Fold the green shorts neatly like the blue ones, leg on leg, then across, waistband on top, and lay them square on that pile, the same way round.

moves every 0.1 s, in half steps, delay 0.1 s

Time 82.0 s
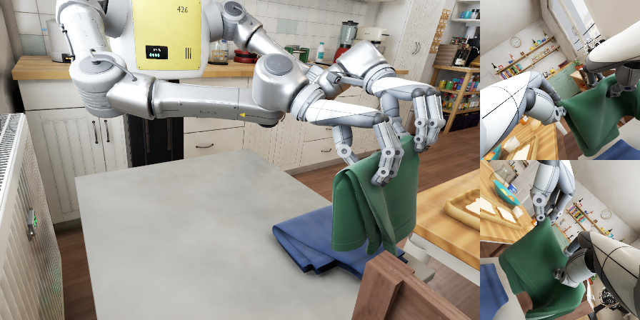C524 R558549353534584457580450466004t517542633i521562636m507561636r489554632e433528397 L580540370513585449466552579000t518453632i518437636m506443634r489447632e567536500

Rt503529486 Lt503474487
Rt503529486 Lt503474487
Rt503529486 Lt503474487
Rt503529486 Lt503474487
R499500497498500499500t503529486 L501498498498500499500t503474487
R505502491t503529486 L507502492t503474487
R510506487498500499500t503529486 L512506488498500499500t503474487
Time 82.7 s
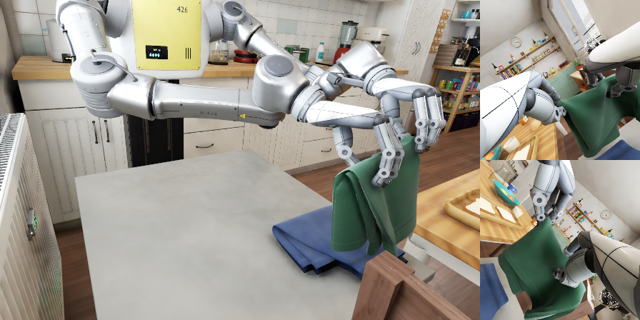C524 R559549352534583456580450467004t517542633i521562636m507561636r489554632e434528398 L580540369513585449466552578000t518453632i518437636m506443634r489447632e566536500

R512506484497500498500t503529486 L514506485497500498500t503474487
R512508484t503529486 L514508485t503474487
R511510485497500498500t503529486 L513510486497500498500t503474487
R508512491495502497500t503529486 L511512490494500499500t503474487
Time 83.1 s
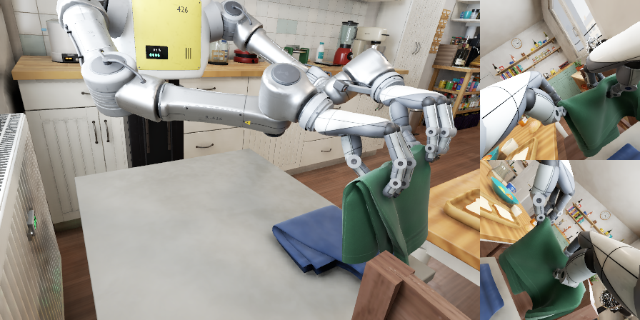C524 R562552349535582455579449467004t517542633i521562636m507561636r489554632e438528400 L584543365513584447467554577000t518453632i518437636m506443634r489447632e565537497

R506514494495502497500t503529486 L508514493494500499500t503474487
R503518499495500497500t503529486 L505518499494500499500t503474487
R500520504494500499500t503529487 L502522504t503474487
R497524505494500499500t503529487 L499526506496502500500t503474487
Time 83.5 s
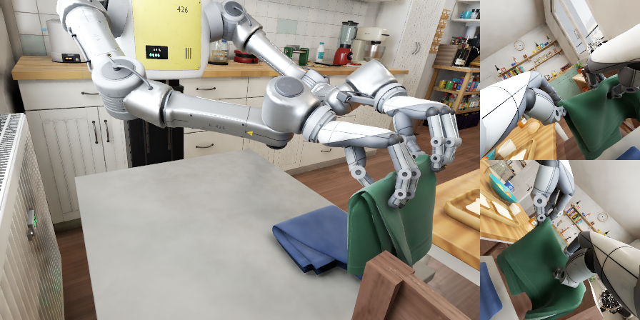C524 R564556348535580452578446469004t517542633i521562636m507561636r489554632e441532404 L586548364513582444467557575000t518453632i518437636m506443634r489447632e562541497

R496526507494500499500t503529486 L499526506493502500500t503474487
R495526509t503529486 L499530509493500500500t503474487
R495526509496500500500t503529486 L499528509494500499500t503474487
R496522507496500500500t503529487 L497526510496500500500t503474487
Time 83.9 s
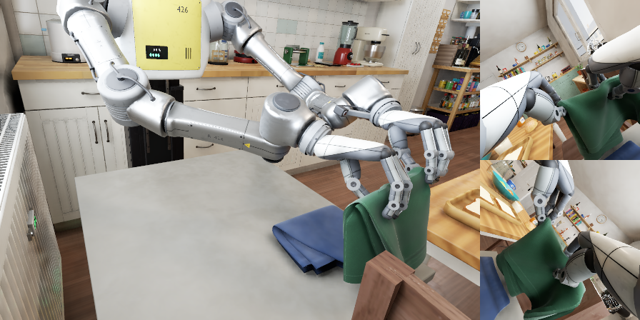C524 R563561349536579449578445470004t517542633i521562636m507561636r489554632e441535406 L586553365513579440467560573000t518453632i518437636m506443634r489447632e560545499

R497522510496500500500t503529487 L497522510496500500500t503474487
R495518509t503529487 L498520511t503474487
R495514509497500501500t503529486e505508507 L497518510497500501500t503474487
R495512509497500501500t503529486i501478491e504506505 L497516510497500501500t503474487
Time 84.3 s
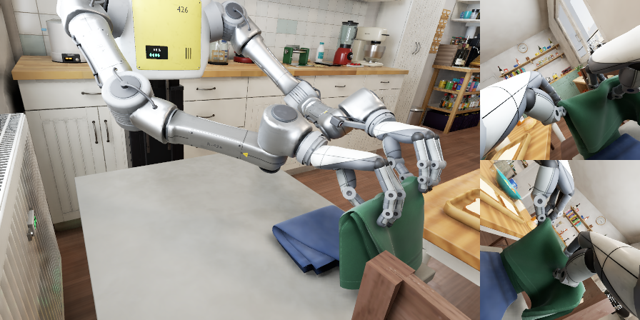C524 R563567351535577447578445472003t517542633i521563636m507561636r489554632e441539410 L586559367512578438467562571000t518453632i518437636m506443634r489447632e557551502

R493510508t503529486e505506507 L497512510497500501500t503474487
R494504506498500499500t503529486e505502507 L497504505t503474487
Rt503529486m499486494r500498499e506500506 Lt503474487
Rt503530486 Lt503474487
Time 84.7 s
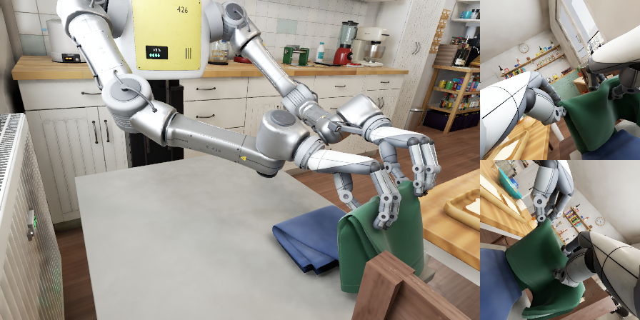C524 R563568352535576446578444472003t517542633i528561636m507563637r489555632e441541410 L586561368512577437467563571000t518453632i518437636m506443634r489447632e555553503

Rt503530486 Lt503474487
Rt503530486 Lt503474487
Rt503530486 Lt503474487
Rt503530486 Lt503474487
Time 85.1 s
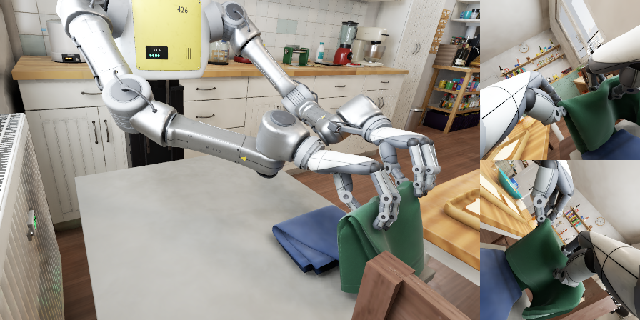C524 R563569352535576446578444472003t517542633i528560636m507563637r489555632e441541410 L586561368512577437467563571000t518453632i518437636m506443634r489447632e555553503

Rt503530486 Lt503474487
Rt503530486 Lt503474487
Rt503530486 Lt503474487
Rt503530486 Lt503474487
Rt503530486 Lt503474487
R497496501499498502500t503530486 L496496502t503474487
R495496501500496504500t503530486 L495496504t503474487
R494494503499494509500t503530486 L494496506t503474487
R494494503497492512500t503530486 L494496506502498501500t503474487
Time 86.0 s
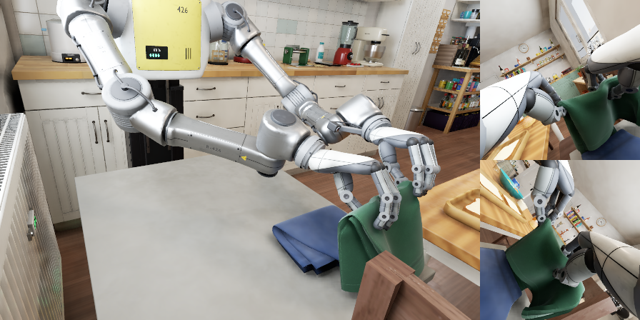C524 R563568352534577447580446474003t517542633i528560636m507563637r489555632e441539409 L585561368512577437467563571000t518453632i518437636m506443634r489447632e555553504

R494492503496490514500t503530486 L492494507503498502500t503474487
R493492505498488515500t503530486 L492494507t503474487
R492492507499488518500t503530486 L492494507503500499500t503474487
R493492505499486518500t503530486 L490494508504500500500t503474487
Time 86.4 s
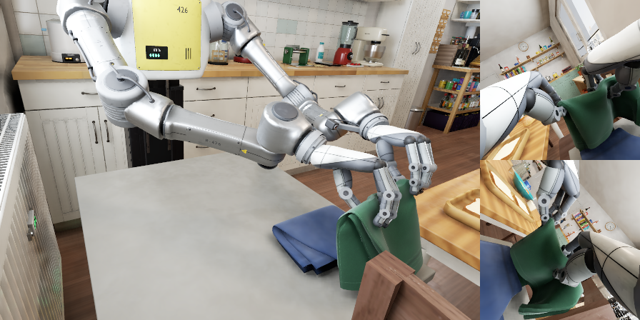C524 R562568352531579447586453480003t517542633i528560636m507563637r489555632e440535405 L584561370511578438466561571000t518453632i518437636m506443634r489447632e556553504

R493492505499486518500t503530486 L490492508t503474487
R493492505500488516500t503530486 L492494507502500501500t503474487
R492492502501490514500t503530486 L494494506502500501500t503474487
R494494503500492512500t503530486 L494494506502500501500t503474487e512488500
